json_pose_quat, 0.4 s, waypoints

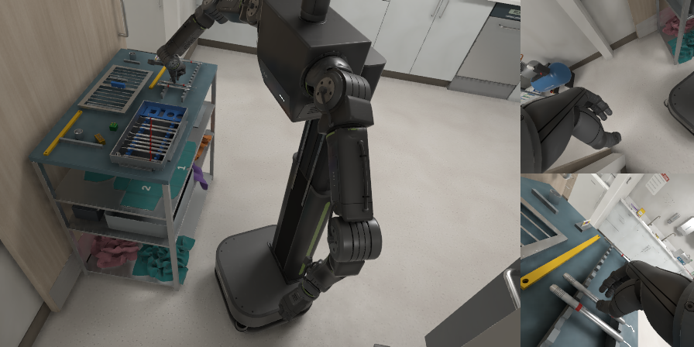R 255 -679 895, -3 -5 -100, -49 -87 5, 12, tips 12 27 105, 20 51 106, 5 52 106, -8 34 56, -18 33 50. L 141 380 716, -26 0 -97, -97 0 26, 30, tips 13 -18 105, 18 -61 105, 3 -60 105, -10 -61 102, -23 -62 92. Base. Camera 534 745 1807, -34 -61 -72, -92 37 11
{"right": {"position": [0.255, -0.679, 0.895], "rotation": [0.026, 0.967, -0.255, -0.006], "gripper": 0.012, "thumb": [0.012, 0.027, 0.105], "index": [0.020, 0.051, 0.106], "middle": [0.005, 0.052, 0.106], "ring": [-0.008, 0.034, 0.056], "little": [-0.018, 0.033, 0.050]}, "left": {"position": [0.141, 0.380, 0.716], "rotation": [0.091, 0.701, -0.701, -0.091], "gripper": 0.030, "thumb": [0.013, -0.018, 0.105], "index": [0.018, -0.061, 0.105], "middle": [0.003, -0.060, 0.105], "ring": [-0.010, -0.061, 0.102], "little": [-0.023, -0.062, 0.092]}, "base": [0.000, 0.000, 0.000]}

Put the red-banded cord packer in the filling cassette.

{"right": {"position": [0.256, -0.679, 0.878], "rotation": [0.027, 0.968, -0.251, -0.006], "gripper": 0.008, "thumb": [0.012, 0.030, 0.105], "index": [0.020, 0.047, 0.106], "middle": [0.005, 0.048, 0.106], "ring": [-0.008, 0.034, 0.055]}, "left": {"rotation": [0.090, 0.701, -0.701, -0.091], "thumb": [0.013, -0.018, 0.104], "index": [0.018, -0.060, 0.105]}}
